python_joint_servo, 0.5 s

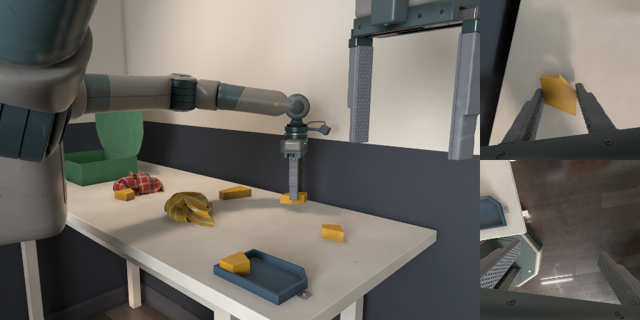R joints -16 127 25 114 -55 80 -146, 470 -404 1104, 0 0 -100, 0 -100 0, 128. L joints 91 25 -99 61 -85 82 -10, 770 230 850, 1 0 -100, -71 -71 -1, 53. Torso joints 635. Base. Camera 101 -718 1164, 45 88 -18, 89 -46 -1
right.servo_j([-0.278, 2.225, 0.440, 1.988, -0.960, 1.401, -2.540])
right.gripper.move(0.128)
left.servo_j([1.588, 0.443, -1.734, 1.059, -1.489, 1.436, -0.176])
left.gripper.move(0.053)
torso.move(0.635)
base.move(0.000, 0.000, 0.000)

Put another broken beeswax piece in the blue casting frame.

right.servo_j([-0.279, 2.225, 0.439, 1.987, -0.960, 1.400, -2.540])
left.servo_j([1.647, 0.397, -1.740, 1.452, -1.489, 1.442, 0.667])
left.gripper.move(0.047)
